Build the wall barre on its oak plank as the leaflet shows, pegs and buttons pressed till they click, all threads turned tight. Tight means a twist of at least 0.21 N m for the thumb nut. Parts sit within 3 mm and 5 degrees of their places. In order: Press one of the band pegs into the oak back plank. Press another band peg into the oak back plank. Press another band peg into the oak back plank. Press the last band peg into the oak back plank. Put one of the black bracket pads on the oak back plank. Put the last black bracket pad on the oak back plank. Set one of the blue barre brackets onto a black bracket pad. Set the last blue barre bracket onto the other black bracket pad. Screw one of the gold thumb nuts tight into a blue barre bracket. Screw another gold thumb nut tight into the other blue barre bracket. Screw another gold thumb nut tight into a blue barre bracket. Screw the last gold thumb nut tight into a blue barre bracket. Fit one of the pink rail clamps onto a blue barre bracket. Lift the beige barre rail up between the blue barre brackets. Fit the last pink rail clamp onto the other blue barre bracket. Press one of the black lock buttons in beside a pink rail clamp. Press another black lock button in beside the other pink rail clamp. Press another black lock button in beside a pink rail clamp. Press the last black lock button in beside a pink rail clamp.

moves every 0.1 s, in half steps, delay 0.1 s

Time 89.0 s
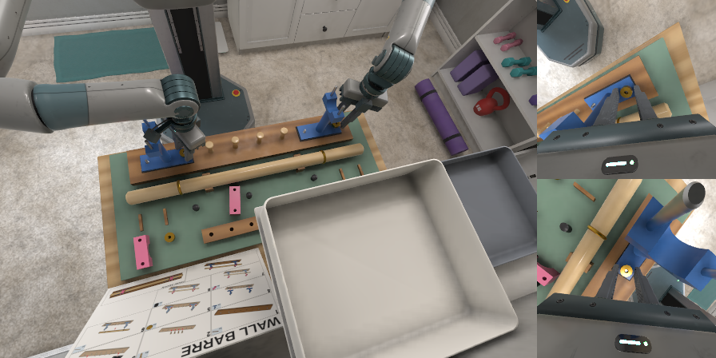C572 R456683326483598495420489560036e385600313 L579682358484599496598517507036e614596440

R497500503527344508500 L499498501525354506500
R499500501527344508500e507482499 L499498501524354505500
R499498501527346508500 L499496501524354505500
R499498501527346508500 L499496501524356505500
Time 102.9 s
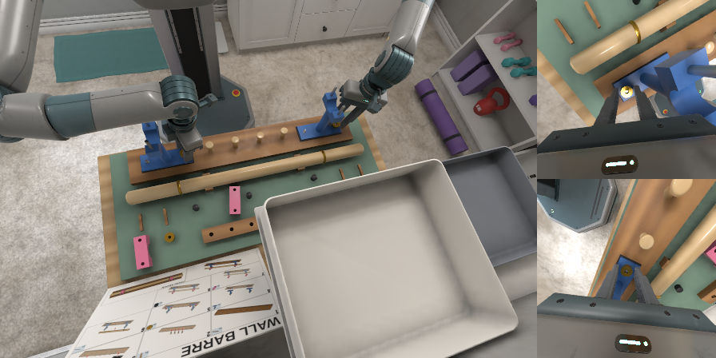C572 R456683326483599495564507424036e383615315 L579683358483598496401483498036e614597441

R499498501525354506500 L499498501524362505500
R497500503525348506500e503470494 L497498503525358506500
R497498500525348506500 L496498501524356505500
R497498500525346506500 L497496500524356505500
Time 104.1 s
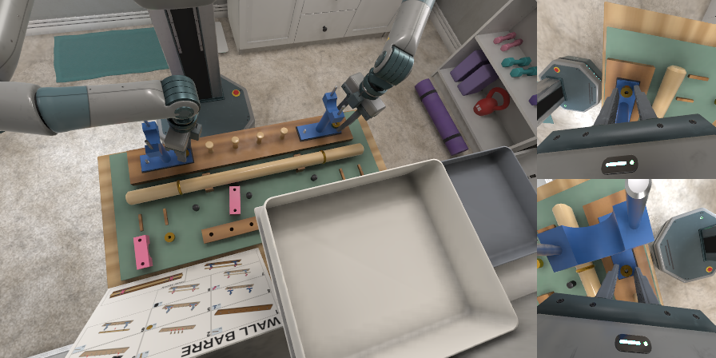C572 R456683326483598495499504600036e384603313 L579683358483599496568509427036e614597440

R497498503525346506500 L499496501524354505500e500496494
R497500503527346508500 L499498501524354505500
R499498501527346508500e509478497 L499498501524354505500
R499498501527346508500 L499498501525354506500
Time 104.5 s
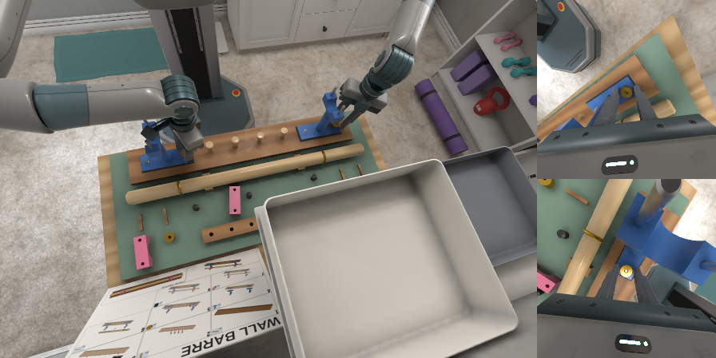C572 R456683326483598495427491567036e385600313 L579683358483599496599516496036e614596440

R499498501525346506500 L497498500525354506500
R499498501527346505500 L497498500525354506500
R499498501528346507500 L496498501524356505500
R497498500527346508500 L497496503524356505500
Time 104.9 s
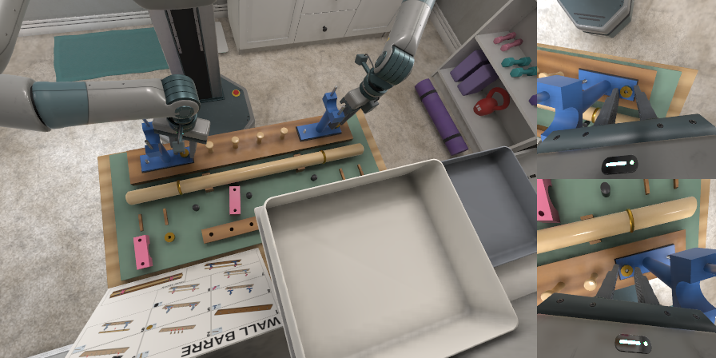C572 R456683326484599495402483492036e385597313 L579683358483598496572515568036e614597440

R497498500527344508500e507482499 L497498503524356505500e500494494
R499498501525344506500 L499498501525354506500
R499498501525346506500 L499498501525354506500
R497500503525346506500 L499496501525354506500
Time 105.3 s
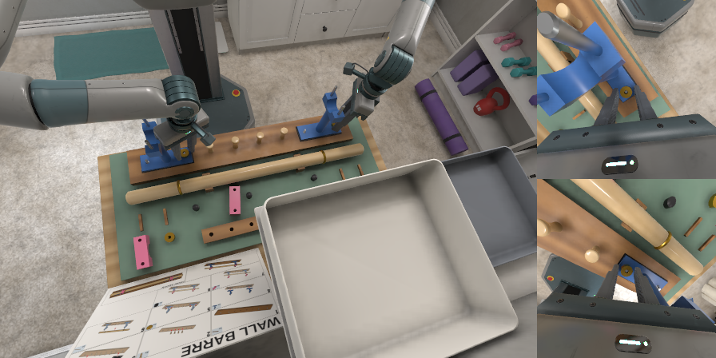C572 R456683326483598495441486421036e386595312 L579683358483598496504505600036e614596440

R497498500525354506500 L499498501524354505500
R499498501518390505500 L499498501525354504500
L499498501524362505500
L497496500518398505500
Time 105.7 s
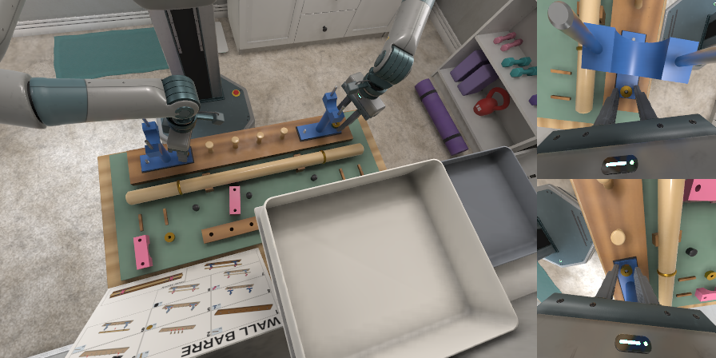C572 R456683326483598495501495400036e387594312 L579683358483599496434492574036e614596441

L499496501511440503500
hold
hold
hold
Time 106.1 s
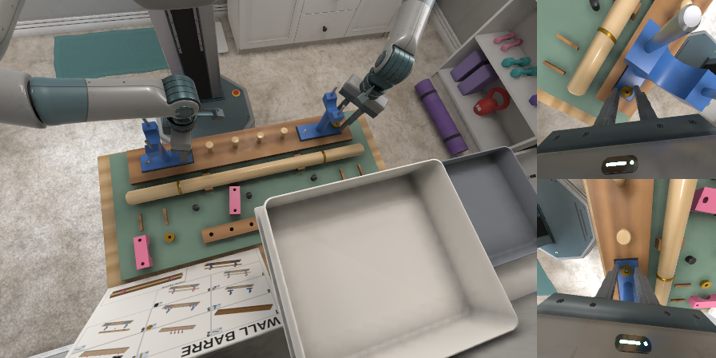C572 R456683326483598495505496400036e387593312 L579683358483598496417488554036e614597440

hold
R496500501500500500464 L497498503499500499489
hold
hold
hold
